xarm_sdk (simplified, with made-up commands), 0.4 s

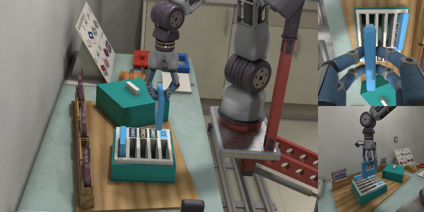R 599 245 269, 1 0 -100, 100 5 1, 12, tips 19 -15 146, 18 13 146, -18 13 146, -18 -15 146. Base. Camera 667 1751 946, -4 -90 -43, -100 1 7
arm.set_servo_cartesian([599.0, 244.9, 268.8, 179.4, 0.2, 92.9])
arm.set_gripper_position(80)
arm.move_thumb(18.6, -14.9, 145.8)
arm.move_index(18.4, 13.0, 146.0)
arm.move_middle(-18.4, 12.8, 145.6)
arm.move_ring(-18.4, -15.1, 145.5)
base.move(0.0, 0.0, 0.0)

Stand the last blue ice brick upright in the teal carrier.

arm.set_servo_cartesian([573.4, 269.1, 201.9, 179.8, -0.3, 91.9])
arm.set_gripper_position(0)
arm.move_thumb(18.5, 6.6, 135.4)
arm.move_index(18.4, -17.6, 129.3)
arm.move_middle(-18.4, -16.5, 129.2)
arm.move_ring(-18.4, 14.3, 129.8)
base.move(0.0, -0.1, 0.0)
